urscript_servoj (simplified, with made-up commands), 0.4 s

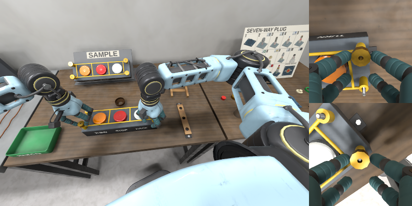R joints 82 46 -84 131 86 -94 -127, 338 -113 96, 0 0 -100, -85 -53 0, 26, tips 19 -21 131, 19 20 131, -19 21 131, -19 -20 131. L joints 97 44 -99 106 -86 84 130, 456 150 96, 0 0 -100, 38 92 0, 25, tips 19 21 131, 19 -20 131, -19 -21 130, -19 20 130. Torso joints 684. Base. Camera 121 -30 525, 54 -24 -80, -41 -91 0
right: servoj([1.4362, 0.7963, -1.4589, 2.2877, 1.5075, -1.6465, -2.2163])
right: rq_move(197)
right: set_thumb([0.019, -0.021, 0.131])
right: set_index([0.019, 0.020, 0.131])
right: set_middle([-0.019, 0.021, 0.131])
right: set_ring([-0.019, -0.020, 0.131])
left: servoj([1.6931, 0.7648, -1.7266, 1.8578, -1.5048, 1.4735, 2.2610])
left: rq_move(198)
left: set_thumb([0.019, 0.021, 0.131])
left: set_index([0.019, -0.020, 0.131])
left: set_middle([-0.019, -0.021, 0.130])
left: set_ring([-0.019, 0.020, 0.130])
set_torso([0.684])
set_base([0.000, 0.000, 0.0000])

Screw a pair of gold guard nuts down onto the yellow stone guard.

right: servoj([1.4294, 0.8365, -1.4547, 2.3265, 1.5062, -1.6457, -2.8252])
right: rq_move(202)
right: set_thumb([0.019, -0.020, 0.131])
right: set_index([0.019, 0.018, 0.130])
right: set_middle([-0.019, 0.017, 0.131])
right: set_ring([-0.019, -0.017, 0.131])
left: servoj([1.6904, 0.7967, -1.7241, 1.8608, -1.5090, 1.4764, 2.8358])
left: rq_move(206)
left: set_thumb([0.019, 0.017, 0.130])
left: set_index([0.019, -0.016, 0.130])
left: set_middle([-0.019, -0.013, 0.130])
left: set_ring([-0.019, 0.014, 0.130])
set_base([0.000, 0.000, -0.0002])
